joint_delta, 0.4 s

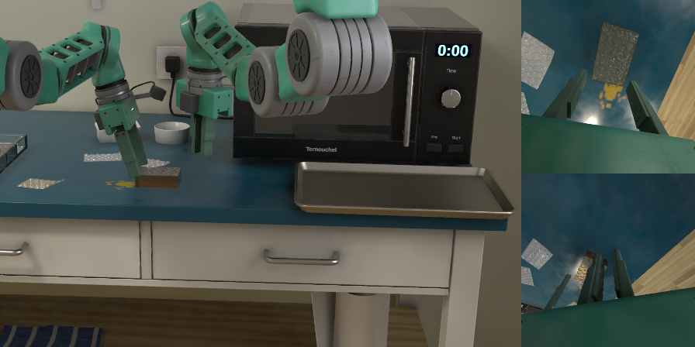R joints -23 -15 69 45 141 119 28, 460 -36 959, 4 4 -100, -71 -70 -5, 16. L joints -10 -20 73 40 161 110 65, 465 86 929, 0 -29 -96, -100 0 0, 67. Torso joints 498. Camera -1122 -180 1425, 95 2 -30, 3 -100 2

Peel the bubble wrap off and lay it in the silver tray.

R480604422442527450547500 L496508478498517471513484
